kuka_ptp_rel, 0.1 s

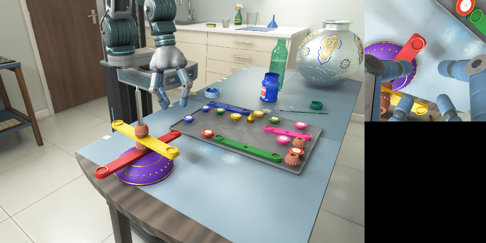R joints 98 -86 11 121 2 33 -8, 418 -251 178, 26 -8 -96, 96 -7 26, 55, tips 0 -37 157, 37 0 157, 0 37 158, -37 0 158. Torso joints 581. Base. Camera 913 -748 458, -61 66 -45, 73 68 -1

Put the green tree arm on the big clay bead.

PTP_REL {A1 -4.42, A2 1.57, A3 3.54, A4 -3.60, A5 0.00, A6 2.12, A7 7.23}
GRIP(56.7)
